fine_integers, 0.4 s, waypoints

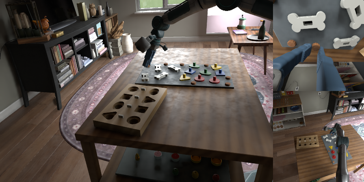R 811 -241 53, 37 13 -92, 10 98 18, 22. Base. Camera 483 920 529, 29 -83 -47, -96 -28 -8
81104,-24100,5333,1936,27581,2267,2171,0,0,0

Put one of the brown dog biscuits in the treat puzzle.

81614,-15215,7583,1521,27671,2372,1990,5,9,0
